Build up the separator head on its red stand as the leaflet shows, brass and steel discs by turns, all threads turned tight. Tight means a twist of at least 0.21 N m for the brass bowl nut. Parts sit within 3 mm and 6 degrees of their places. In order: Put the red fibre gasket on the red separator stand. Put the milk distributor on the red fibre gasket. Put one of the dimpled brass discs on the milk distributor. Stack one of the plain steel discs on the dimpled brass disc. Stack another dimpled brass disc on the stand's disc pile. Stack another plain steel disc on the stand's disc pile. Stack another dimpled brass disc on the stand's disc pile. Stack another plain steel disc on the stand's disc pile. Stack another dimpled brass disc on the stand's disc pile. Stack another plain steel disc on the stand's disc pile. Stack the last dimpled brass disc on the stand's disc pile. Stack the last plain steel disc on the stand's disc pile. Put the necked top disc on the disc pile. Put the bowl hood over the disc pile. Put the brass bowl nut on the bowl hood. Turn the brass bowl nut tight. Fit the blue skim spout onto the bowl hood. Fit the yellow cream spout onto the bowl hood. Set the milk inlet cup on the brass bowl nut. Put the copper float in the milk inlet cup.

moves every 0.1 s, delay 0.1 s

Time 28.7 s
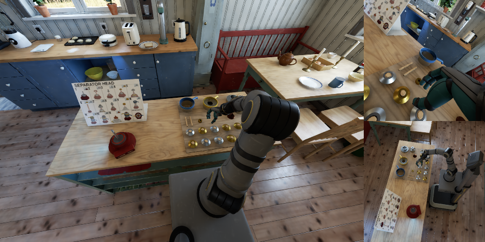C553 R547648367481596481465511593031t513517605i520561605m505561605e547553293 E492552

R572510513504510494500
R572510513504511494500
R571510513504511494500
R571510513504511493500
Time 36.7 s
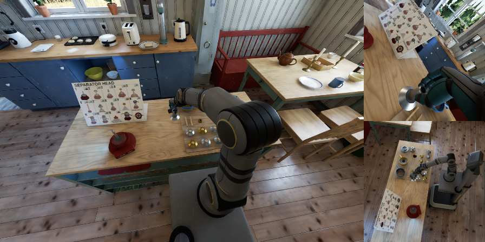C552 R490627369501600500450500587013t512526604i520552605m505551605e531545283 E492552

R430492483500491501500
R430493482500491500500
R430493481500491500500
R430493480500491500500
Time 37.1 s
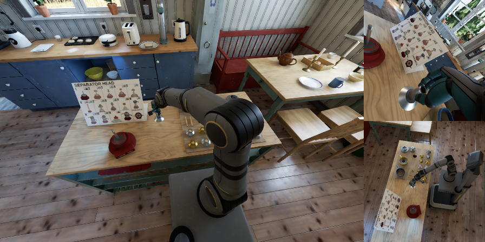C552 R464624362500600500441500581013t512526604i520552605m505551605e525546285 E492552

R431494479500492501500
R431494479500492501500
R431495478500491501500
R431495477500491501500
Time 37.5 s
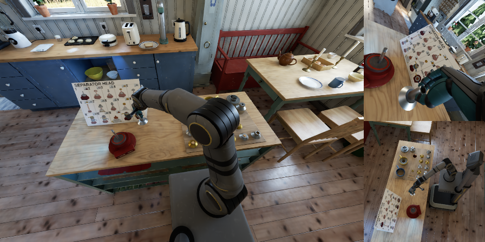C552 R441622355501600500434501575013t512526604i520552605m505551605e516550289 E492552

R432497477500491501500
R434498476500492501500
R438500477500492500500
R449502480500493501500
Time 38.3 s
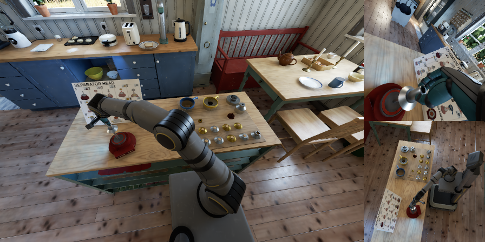C552 R404622342500600500423500563013t512526604i520552605m505551605e496564293 E492552

hold
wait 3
R502499502
hold
hold
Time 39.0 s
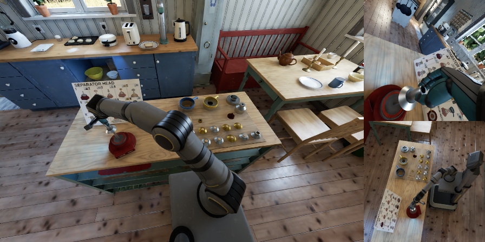C552 R403623342500600500422500563013t512526604i520552605m505551605e496565293 E492552

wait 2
R503499499500500501500
R504500498500500503500
R504501498
R503502499
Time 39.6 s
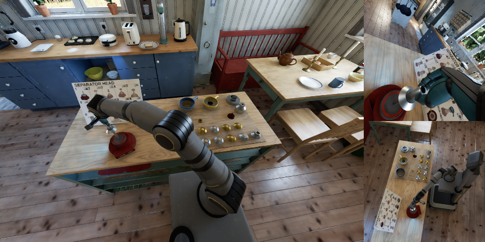C552 R404623342500600500422500563013t512526604i520552605m505551605e496564293 E492552

R501503500
R501504501
R501505500
R501505500
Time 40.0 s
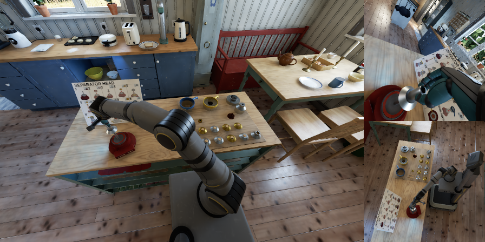C552 R404624342498600500422498563013t512526604i520552605m505551605e497563293 E492552

R501505500
R501505500
R501504501i498487495
hold
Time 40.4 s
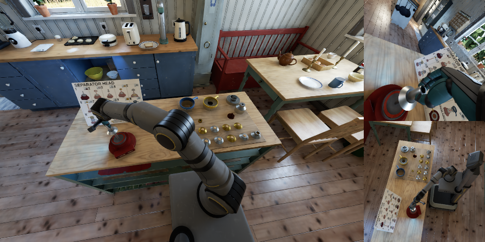C552 R404626342498600500422498563013t512526604i520552605m505551605e497563293 E492552

hold
hold
R501499500
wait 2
R501510500
R501522500
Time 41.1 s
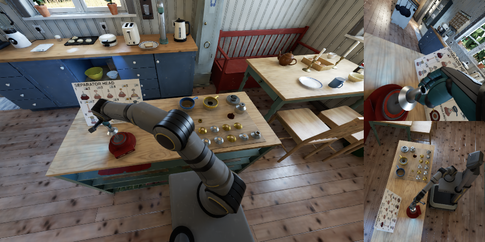C552 R404627342498600500422498563013t512526604i520552605m505551605e497564293 E492552

R501534500
R501539501
R502539500
R502536500
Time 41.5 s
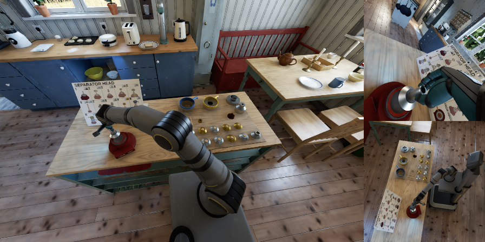C552 R404635342498600500422498563013t512526604i520552605m505551605e495566294 E492552

R502529500
R501521500
hold
hold
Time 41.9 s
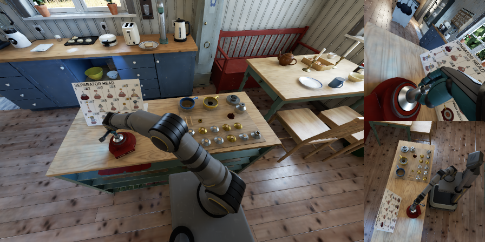C552 R404646342498600500422498563013t512526604i520552605m505551605e492569295 E492552

R501501500
hold
hold
hold
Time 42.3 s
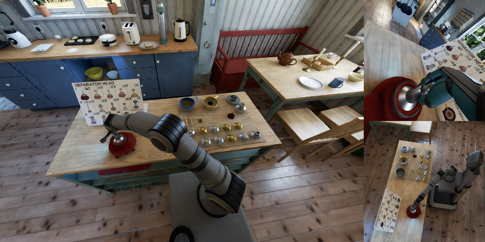C552 R404647342498600500422498563013t512526604i520552605m505551605e492569295 E492552

Rt501510497i499494498m500496498
Rt501500500i500499500m500499500
Rt500499500i500501500m500501500
Rt500499500i500501500m500502500
Rt500499500i500502500m500502500
Rt500498500i500502500m500502500
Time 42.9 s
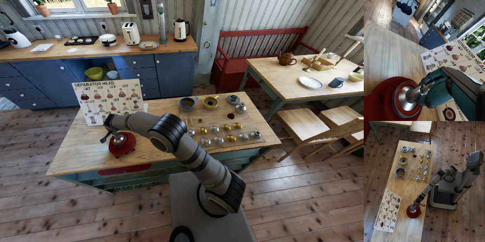C552 R404647342498600500422498563017t513524604i520554606m505553605e492569295 E492552

Rt500495500i500505500m500506500
hold
hold
hold
hold
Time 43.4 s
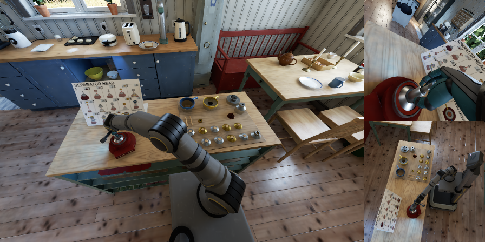C552 R404647342498600500422498563028t512519604i520560606m505559605e492569295 E492552

hold
Rm501500500
hold
R501495501
R501488501
R501478501
R501469501
R501463500
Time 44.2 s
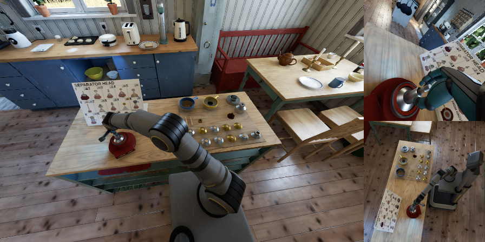C552 R404644342498600500422498563028t512519604i520560606m506559605e493568294 E492552

R501462500
R500468500
R501480501
hold
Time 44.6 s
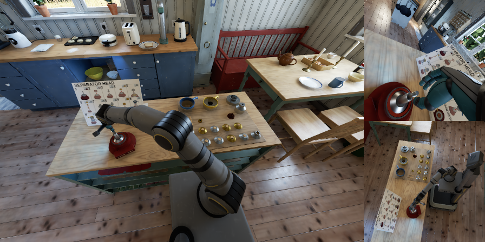C552 R404633342497600500422498563028t512519604i520560606m506559605e495565294 E492552

hold
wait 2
R501500500t500499500i499502500
Rt500493501i499509501m499492495
Rt500483501i497519501m498484482
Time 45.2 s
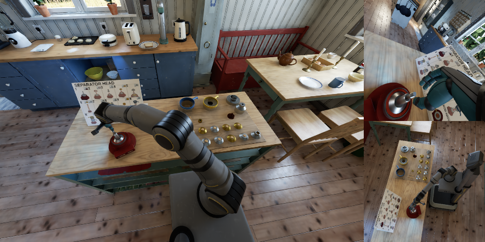C552 R404631342498600500422498563029t512518604i520561606m506559605e496565294 E492552

Rt500476500i496523499m499479467
Rt500478498i495519497m501486468
Ri496511497
Ri497505498
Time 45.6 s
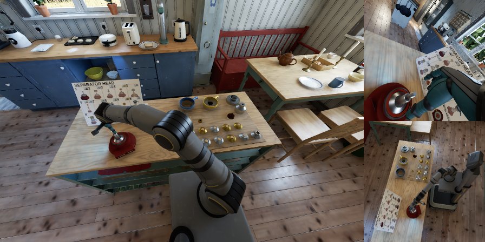C552 R404631342498600500422498563055t512493604i515586605m505537570e496565294 E492552

Rm500500495
Rm500500496
hold
hold
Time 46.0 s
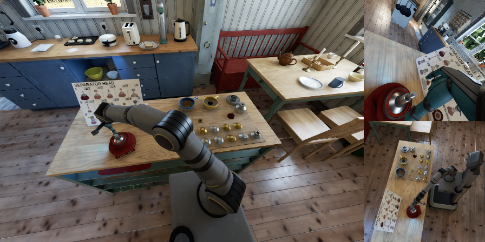C552 R404631342498600500422498563060t512490603i513589604m505536563e496565294 E492552

R508499504500499500500t501505501i500489502
R518500507499497501500t501510501
R533503513497495502500t500508501
R546507517495494502500t500505500
R556512520494493502500t500503500i500496500
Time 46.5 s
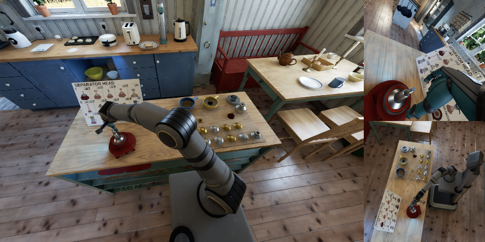C552 R409632343497600499421498561047t513498605i513579605m505536563e499562295 E492552

R562514520494492502500t500509501i500489501m500500498
R565516519493492503500t500501500i500501500m500501500
R566517517493491503500t500498500
R567517515493491503500m500500501
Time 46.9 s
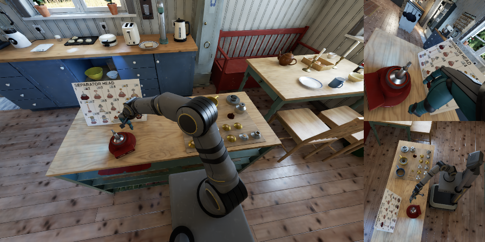C552 R427636349495600493416500555038t513504605i513573606m505537562e513558302 E492552

R567518513493491503500
R567518510493491503500
R567518508493491503500
R567518505493491503500
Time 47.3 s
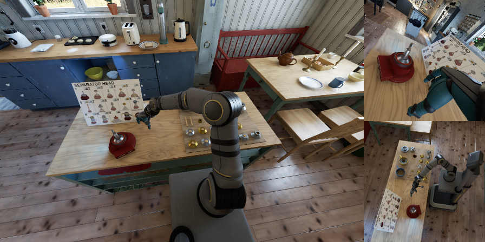C552 R448642354493599485411501546044t513500605i513578606m505537563e531559309 E492552

R568519503493491503500
R568519500493491503500
R567519498493491502500
R567519495493492502500
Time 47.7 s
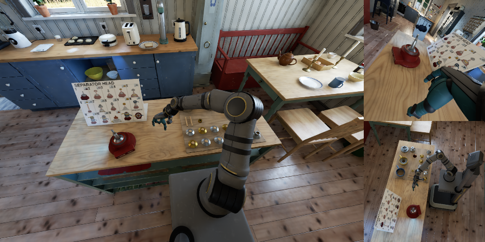C552 R470648355491597477407501537045t513500605i513578606m505537563e549564312 E492552

R566519493493492502500
R566520491493492503500
R565520489493491503500
R565520486493491503500
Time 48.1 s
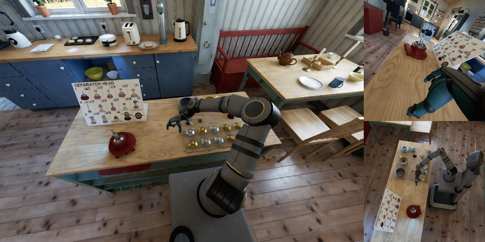C552 R491654353491595469404500529045t513500605i513578606m505537563e563569311 E492552

R564519484493491502500
R557517484494492502500
R548514486495493501500
R531510491
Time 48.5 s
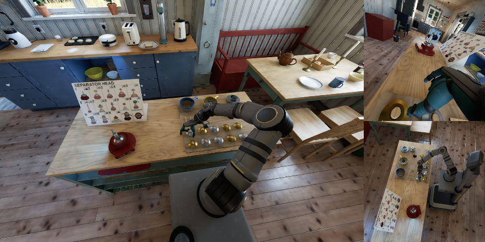C552 R511660348491592462402499519045t513500605i513578606m505537563e573574308 E492552

R516505495497498500500
hold
hold
hold
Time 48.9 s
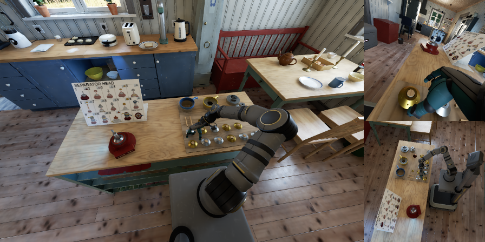C552 R519663345492591459401498516045t513500605i513578606m505537563e576576306 E492552

hold
hold
hold
R499500500
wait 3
R499505494
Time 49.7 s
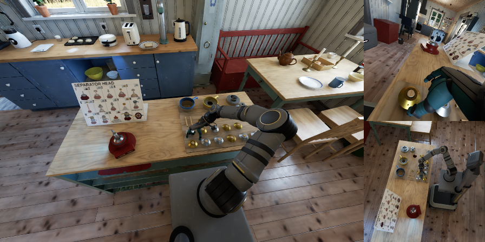C552 R519663345492591458401499516045t513500605i513578606m505537563e576576307 E492552

R498510489
R498516486
R498518488
R499519493
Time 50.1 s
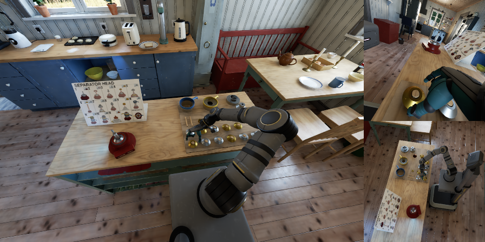C552 R518666342492591458401499516045t513500605i513578606m505537563e577576306 E492552

R500519496
R500514499
hold
R500503500501499500500
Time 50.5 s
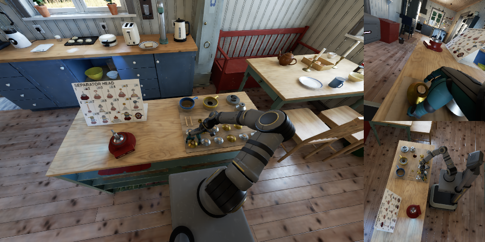C552 R518672341492590458401499516045t513500605i513578606m505537563e577579308 E492552

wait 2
R500500500500500500500
Rt500503500i500496500
hold
Rt500503500i500496500
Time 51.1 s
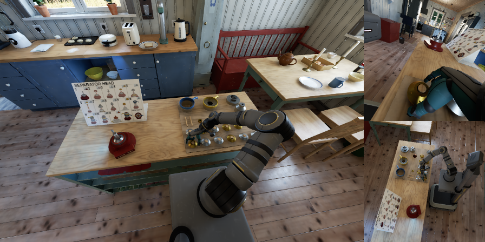C552 R518672341492591459401499515044t513501605i513577606m505537563e577580308 E492552

Rt500503500i500496500
Rt500503500i500496500
Ri500496500
Rt500503500i500496500
Rt500499500i500499500
Rt500501500i500499500m500500499
Rt500502500i500498500m500500498
Rm500500497
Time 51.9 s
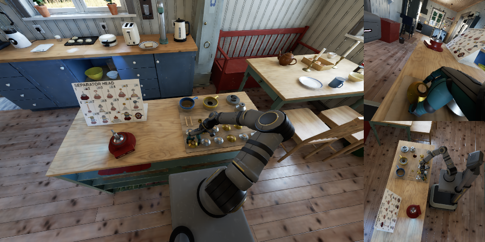C552 R518672340492591459401499515036t513505605i513571606m505537562e577580308 E492552

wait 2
R500491500
R499482500
R495477500500501500500
R488477500500502500500
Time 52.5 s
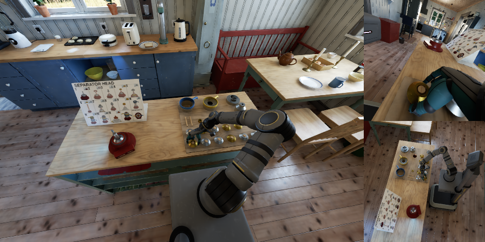C552 R518670340492591459401499515036t513505605i513571606m505537560e577578307 E492552

R474476501500504501500
R461475501500506502500
R448473501501507502500
R440473501501508502500
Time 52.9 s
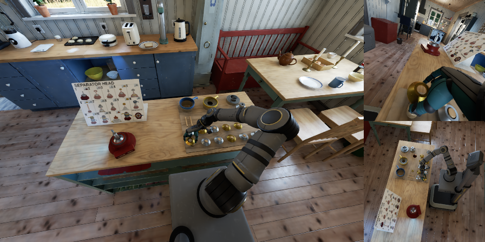C552 R511663341491591459402498518036t513505605i513571606m505537559e575573306 E492552

R435473501501509502500
R434474501501509503500
R434475501501509503500
R433476501501509503500
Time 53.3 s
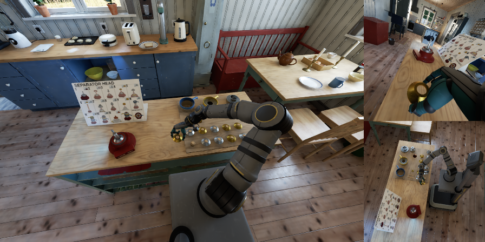C552 R491654341485591461404496527036t513505605i513571606m505537559e568569308 E492552

R432477501501509503500
R432478501501510503500
R432478501501509503500
R432479501501509503500
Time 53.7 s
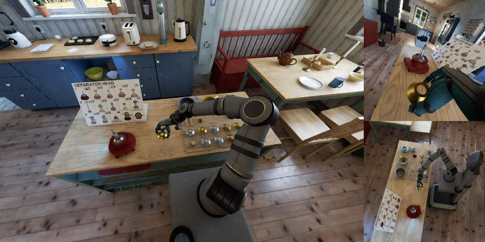C552 R470647341479591464407493537036t513505605i513571606m505537559e557565311 E492552

R432480501501509503500
R432481501502509503500
R432481502502510503500
R431482502502510503500
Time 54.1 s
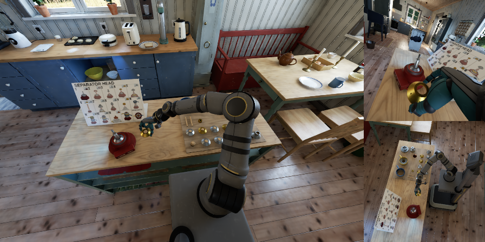C552 R447640341474591467411491545036t513505605i513571606m505537559e543563313 E492552

R431484502501510503500
R431485502501509503500
R432489501502509502500
R436493501502508502500
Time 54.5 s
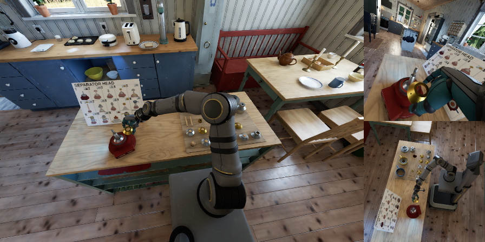C552 R425635342468590471417488554036t513505605i513571606m505537559e526562312 E492552

R448499501502507502500
R462505501502506502500
R479514502
R490523502
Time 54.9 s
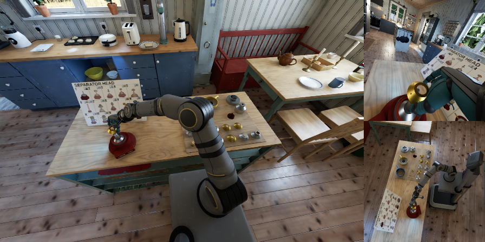C552 R408634342464590474421486560036t513505605i513571606m505537559e510565308 E492552

R498530502
R500533501
R501525500
hold
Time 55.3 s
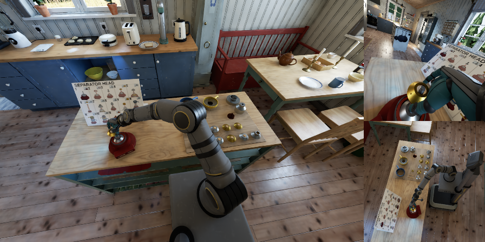C552 R404642342463590476423485562036t513505605i513571606m505537559e507570311 E492552

hold
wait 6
R502499501
hold
hold
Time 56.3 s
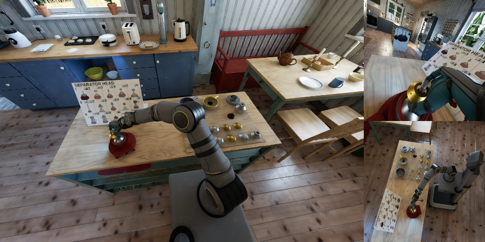C552 R404646342463590476423485562036t513505605i513571606m505537559e507572312 E492552

hold
R502500500
R503501500
R503502500
hold
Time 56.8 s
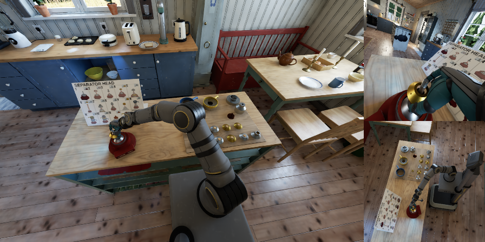C552 R404646342463590476423485562036t513505605i513571606m505537559e507572312 E492552

R501502500499500500500
R501502501
R500502501
R500502501
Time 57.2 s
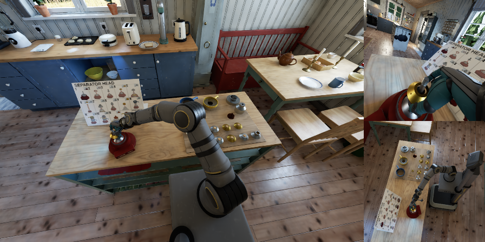C552 R405647342463590475423485562036t513505605i513571606m505537559e507572313 E492552

R500502501
R501503501
R501507501498500498500
R501511500495500495500
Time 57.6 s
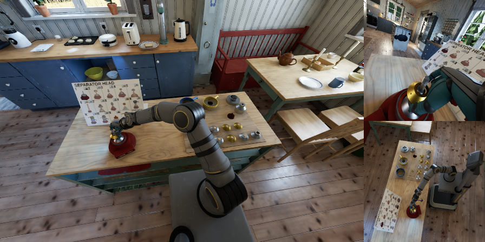C552 R404648342463590475423485562036t513505605i513571606m505537559e507573313 E492552

R501516500493500492500t499502500
R501518501493500491500t500502500i500498500
R501517501495500493500i500498500
R501514501t500502500i500497500
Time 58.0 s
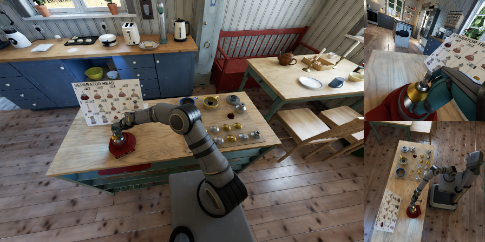C552 R404653342470590470422495562034t513507605i513569606m505537559e503575312 E492552

R501509500
Rt500502500
hold
Rt500502500i500497500
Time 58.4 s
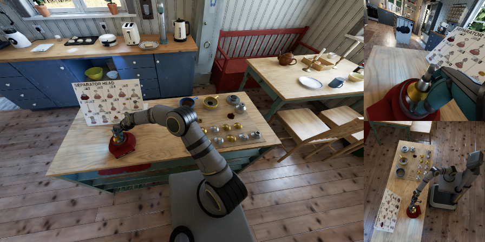C552 R405657342473591468422499562032t513507605i513568606m505537559e501578312 E492552

hold
Rt500502500
Rt500501500i500499500
Rt500499500i500501500
hold
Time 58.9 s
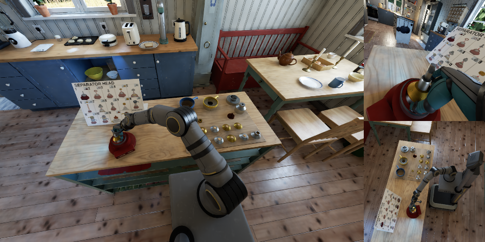C552 R405657342473591468422499562032t513508605i513568606m505537559e501578312 E492552

Rt500498500i500502500
Rt500497500i500502500
Rt500496500i500503500
Rt500493500i500508500m500500501
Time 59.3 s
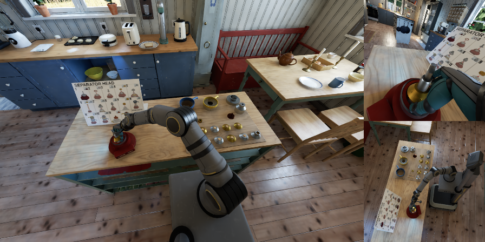C552 R405657342473591468422499562035t513506605i513570606m505537559e501578312 E492552

Rt500493500m500500502
Rt500492500m500500502
Rt500491499m500500502
Rt499490498i500504499
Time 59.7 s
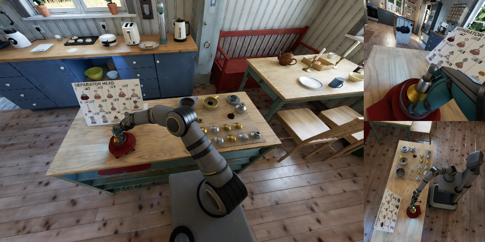C552 R403661344472591468422499563038t513505605i513575606m505537561e499582313 E492552

Rt499493498
R501496500t500497500i500500499
R502489501t500499500m500500499
R507485504m500500498
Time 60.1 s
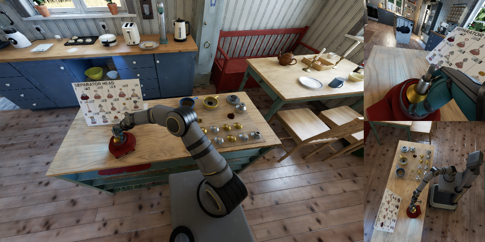C552 R403660344472591468422499563040t513504605i513576605m505537562e499582313 E492552

R515485509500501500500t500497499i500503500m500500501
R528490516m500500501
R542494524500502500500t499498500
R555498529
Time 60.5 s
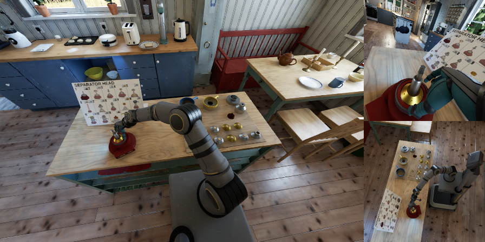C552 R410652345473591468422499563044t513501604i513578605m505537562e504574312 E492552

R563500532500502500500
R566503531
R568504529499502500500
R569506526
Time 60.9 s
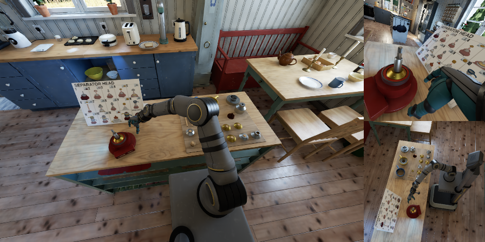C552 R428657357472591469424498565044t512500605i513578605m505537562e516576318 E492552

R571506523499502500500
R571507520
R572507518500502500500
R572507515
